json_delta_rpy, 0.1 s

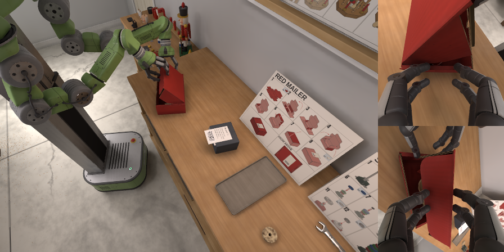R 500 68 170, 56 0 -83, 83 -1 56, 44, tips 19 -30 146, 18 31 147, -18 30 146, -18 -31 147. L 523 181 79, -1 -55 -84, -100 2 -1, 45, tips 19 32 146, 18 -29 145, -18 -31 146, -18 32 146. Base. Camera 601 -758 870, 1 57 -82, 100 -8 -4

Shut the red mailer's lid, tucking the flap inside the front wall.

{"right": {"position": {"x": -5.0, "y": 0.0, "z": -7.8}, "rotation": {"roll": 0.0, "pitch": -4.3, "yaw": 0.0}, "grip": 0.34, "middle": {"middle_x": 0.0, "middle_y": -0.9, "middle_z": 0.6}}, "left": {"grip": 0.38}}
